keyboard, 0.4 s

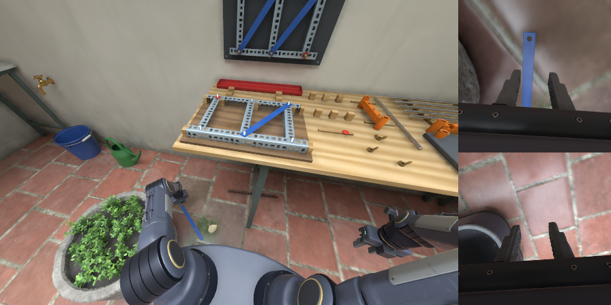R 499 652 130, 0 100 0, 92 0 -40, 38. L -344 1083 499, 0 100 0, 80 0 61, 38. Base. Camera 1195, 0 73 68, 100 0 0

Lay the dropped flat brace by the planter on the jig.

L> d31 f26 s49 k1 q1
